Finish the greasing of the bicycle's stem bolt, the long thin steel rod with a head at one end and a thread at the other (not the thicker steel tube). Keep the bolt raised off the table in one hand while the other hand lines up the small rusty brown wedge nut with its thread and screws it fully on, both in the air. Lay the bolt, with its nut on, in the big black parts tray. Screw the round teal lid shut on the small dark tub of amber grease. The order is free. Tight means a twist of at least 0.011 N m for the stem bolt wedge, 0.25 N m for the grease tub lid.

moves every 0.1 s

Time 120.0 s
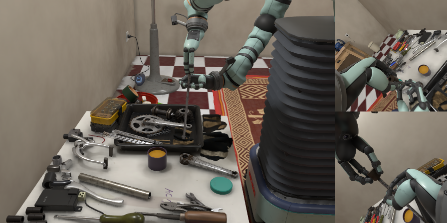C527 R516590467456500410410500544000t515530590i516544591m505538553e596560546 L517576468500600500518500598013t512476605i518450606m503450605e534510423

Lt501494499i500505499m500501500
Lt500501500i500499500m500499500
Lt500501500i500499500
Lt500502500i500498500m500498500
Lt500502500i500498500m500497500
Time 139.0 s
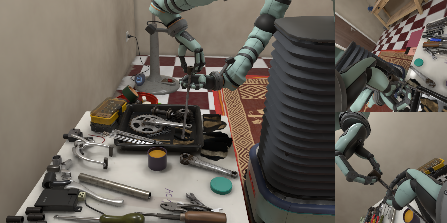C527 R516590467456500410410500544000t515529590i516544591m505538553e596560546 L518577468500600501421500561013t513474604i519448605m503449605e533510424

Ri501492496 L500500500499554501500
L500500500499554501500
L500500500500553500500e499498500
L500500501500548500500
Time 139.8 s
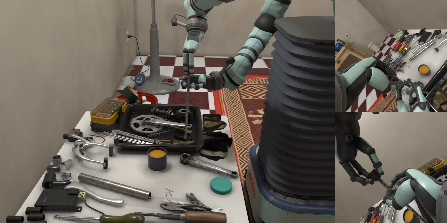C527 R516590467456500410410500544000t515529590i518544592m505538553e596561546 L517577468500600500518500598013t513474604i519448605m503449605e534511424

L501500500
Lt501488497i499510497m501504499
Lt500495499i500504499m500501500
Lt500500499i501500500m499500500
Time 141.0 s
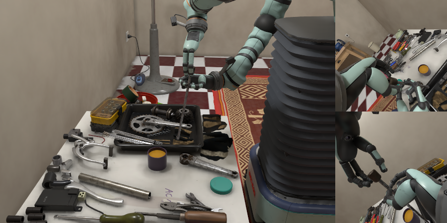C527 R516590466456500410410500544000t515530590i518544592m505538553e596561546 L517576468500600500518500598037t513485604i518436605m503436606e534511424

hold
hold
hold
L501501500500498500500
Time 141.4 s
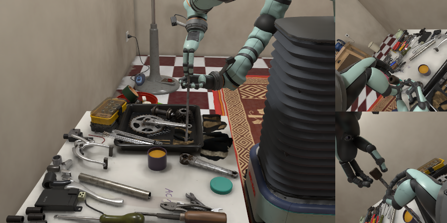C527 R516590466456500410410500544000t516530590i517544592m505538553e596561546 L517576468500600500518500598038t513486604i518436605m503436606e534511424

L501501500500486500500
L501500499500470500500
L501500499500458501500
L502500500500451501500
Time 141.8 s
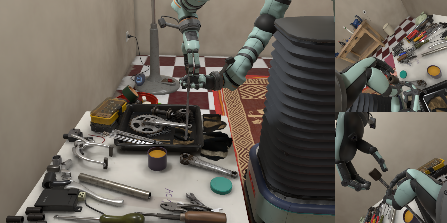C527 R516590467456500410410500544000t516530590i517544592m505538553e596561546 L518577468500600500468500595038t513486604i518436605m503436606e533507427

L502500500500448500500
L502500500500447500500
L502500500500447500500
L501500500501447500500
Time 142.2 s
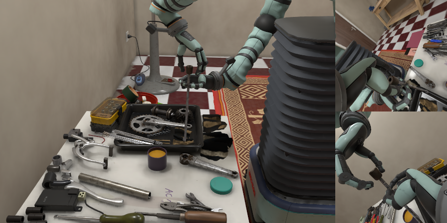C527 R516590467456500410410500544000t516530590i517544592m505538553e596561546 L518576468500600499409500542038t513486604i518436605m503436606e532506426

L501500500501447500500
L502501500501447500500
L501501500500447500500
L501500500500447500500e507500456
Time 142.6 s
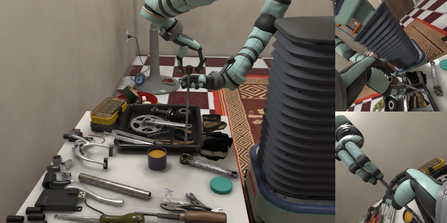C527 R516590466456500410410500544000t516530590i517544592m505538553e596561546 L518577469500600498407500463038t513486604i518436605m503436606e533507410

L501500500501447501500
L501501500501447501500
L501501500501447501500e511493459
L500501500501448501500
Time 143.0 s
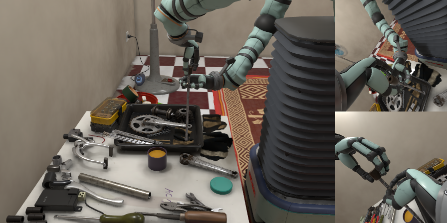C527 R516590466456500410410500544000t516530590i517544592m505538553e596560546 L518577469500600498463498407038t513486604i518436605m503436606e538505392

L500501500501453501500
L501500500501459501500
L503499501501462501500e505493489
L504500502501461500500e516525483
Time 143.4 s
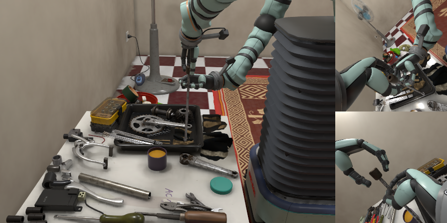C527 R516590466456500410410500544000t516530590i517544592m505538553e596560546 L518576469501600498526498403038t513486604i518436605m503436606e540499385

L502500501501457501500e522543485
L499501500500452502500
L498499500500449502500
L499500500500447502500
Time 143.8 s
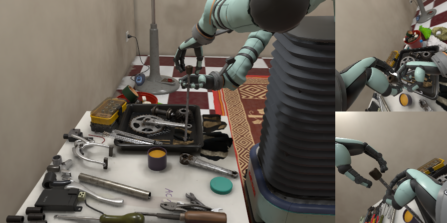C527 R516590466456500410410500544000t516530590i517544592m505538553e596560546 L518577469502600500584498446038t513486604i518436605m503436606e548517383

L499500500499446502500
L500500499499446502500
L501500499498446502500e513541544
L501500500498446502500
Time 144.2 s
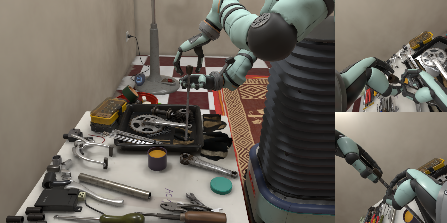C527 R516590466456500410410500544000t516530590i517544592m505538553e596560546 L517576469501600501597499525038t513486604i518435605m503436606e552535398

Rt500509496 L500499502499447502500e548558568
L500499501499453502500e569556582
L502501497497459500500e566534584
L504503496497473500500
